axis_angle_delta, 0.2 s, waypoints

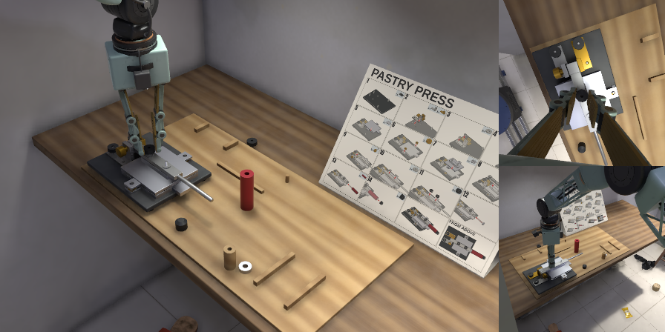R 973 63 109, 0 0 -100, 89 -45 0, 26. Base. Camera 382 -864 844, 56 57 -60, 71 -70 0

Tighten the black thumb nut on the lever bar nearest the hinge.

position: 0.0 0.0 0.0; rotation: 0.00 0.00 -1.00 20.0; gripper: 0.0
